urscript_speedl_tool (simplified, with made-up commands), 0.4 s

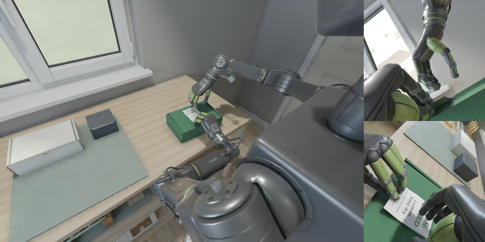R 105 525 693, -1 100 3, -87 1 -50, 36, tips 15 21 124, 21 72 125, 4 73 125, -12 73 122, -27 76 109. L 109 552 616, -45 43 78, 24 90 -36, 0, tips 16 -40 124, 21 -51 126, 4 -51 124, -13 -48 122, -27 -49 109. Base. Camera 1425, 1 68 73, 100 -2 0

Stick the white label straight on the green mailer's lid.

right: speedl(in_tool([0.013, 0.077, 0.079, 0.00, 0.00, 0.00]), a=5)
right: rq_move(159)
right: set_thumb([0.000, 0.000, 0.000])
right: set_index([0.000, 0.000, 0.000])
right: set_middle([0.000, 0.000, 0.000])
right: set_ring([0.000, 0.000, 0.000])
right: set_little([0.000, 0.000, 0.000])
left: speedl(in_tool([-0.001, 0.000, 0.000, 0.00, 0.00, 0.00]), a=5)
left: rq_move(255)
left: set_thumb([0.000, 0.000, 0.000])
left: set_index([0.000, 0.000, 0.000])
left: set_middle([0.000, 0.000, 0.000])
left: set_ring([0.001, 0.002, -0.003])
left: set_little([0.000, 0.000, 0.000])
set_base([0.000, 0.000, 0.000])
